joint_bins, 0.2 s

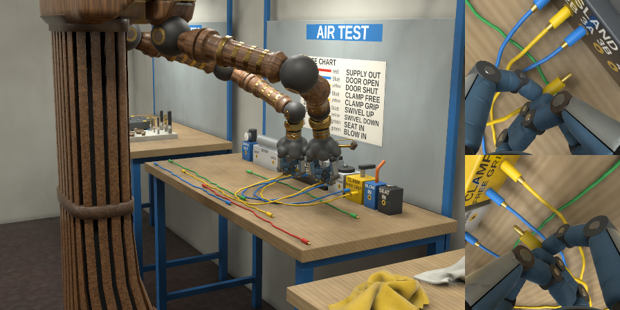R joints 62 79 -114 109 63 -62 -120, 647 -313 82, 21 6 -98, -98 8 -20, 0, tips 0 35 115, 11 1 157, 0 -7 140, -11 1 157. L joints 5 74 -107 81 63 -88 -93, 665 -50 57, 18 31 -93, 98 4 20, 0, tips 0 -35 115, 12 -2 157, 0 6 140, -12 -2 157. Torso joints 465. Base. Camera -643 -2087 628, 45 87 -20, 89 -46 0

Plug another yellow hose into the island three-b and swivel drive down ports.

126 127 126 124 129 133 116 0 128 128 128 128 128 128 128 128 128 128 128 128 124 126 125 123 125 131 119 0 128 128 128 128 128 128 128 128 128 128 128 128 128 128 128 128
